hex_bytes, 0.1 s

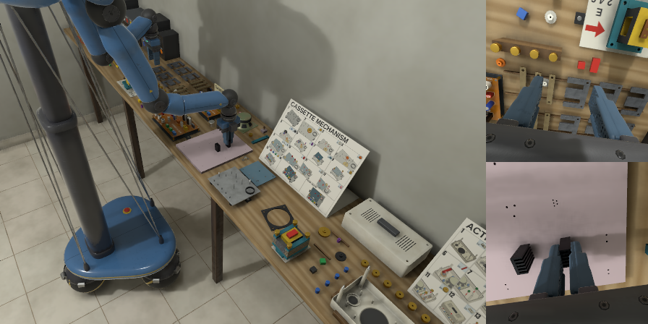R -22 1035 1341, 0 100 0, 81 0 59, 13. L -426 887 1816, 0 100 0, -57 0 82, 60. Base. Camera 1068, 3 65 76, 100 -4 0

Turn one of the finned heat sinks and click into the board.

8047FC7DC800800800FF78008008008008008005DB800800800
